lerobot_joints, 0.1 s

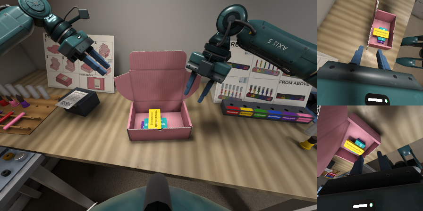R joints 90 38 -72 95 -72 98 -83, 447 -119 965, -13 28 -95, -60 -79 -15, 41. L joints 91 46 -69 77 117 -89 -52, 536 189 1017, 3 -62 -79, -100 -4 0, 40. Torso joints 285. Base. Head 0 42. Camera 113 -1 1220, 74 0 -67, -1 -100 0
{"right_j1.pos": 90.3, "right_j2.pos": 38.3, "right_j3.pos": -71.9, "right_j4.pos": 95.3, "right_j5.pos": -72.5, "right_j6.pos": 98.1, "right_j7.pos": -83.0, "right_grip.pos": 37, "left_j1.pos": 91.5, "left_j2.pos": 46.2, "left_j3.pos": -69.5, "left_j4.pos": 76.8, "left_j5.pos": 117.1, "left_j6.pos": -88.6, "left_j7.pos": -51.8, "left_grip.pos": 36, "t1.pos": 285.2, "forward.pos": 0.0, "left.pos": 0.0, "turn_left.pos": 0.0, "pan.pos": -0.3, "tilt.pos": 42.0}

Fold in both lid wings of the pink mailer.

{"right_j1.pos": 90.4, "right_j2.pos": 42.6, "right_j3.pos": -69.8, "right_j4.pos": 94.4, "right_j5.pos": -68.9, "right_j6.pos": 98.2, "right_j7.pos": -78.4, "right_grip.pos": 37, "left_j1.pos": 91.4, "left_j2.pos": 46.5, "left_j3.pos": -69.3, "left_j4.pos": 77.4, "left_j5.pos": 117.0, "left_j6.pos": -88.2, "left_j7.pos": -51.9, "left_grip.pos": 36, "t1.pos": 285.3, "forward.pos": 0.0, "left.pos": 0.0, "turn_left.pos": 0.0, "pan.pos": -0.3, "tilt.pos": 42.0}
